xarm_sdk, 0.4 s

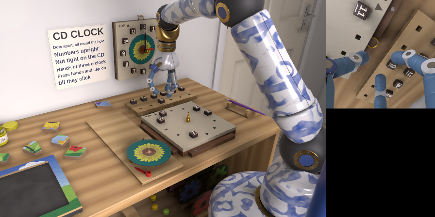R 562 19 89, 5 -1 -100, 100 1 5, 36, tips 0 -27 146, 22 13 146, -22 13 146. Base. Camera -166 559 489, 71 -53 -46, -58 -81 3
arm.set_servo_cartesian([562.1, 18.8, 89.3, 177.2, 0.7, 90.7])
arm.set_gripper_position(218)
arm.move_thumb(0.0, -27.0, 146.5)
arm.move_index(22.3, 13.1, 146.5)
arm.move_middle(-22.5, 12.7, 146.4)
base.move(0.0, 0.0, 0.0)

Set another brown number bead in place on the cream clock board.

arm.set_servo_cartesian([637.4, -37.3, 83.6, 179.0, -0.3, 90.4])
arm.set_gripper_position(215)
arm.move_thumb(0.0, -26.0, 146.6)
arm.move_index(22.8, 13.0, 146.4)
arm.move_middle(-21.8, 12.2, 146.4)
base.move(0.0, 0.1, 0.0)
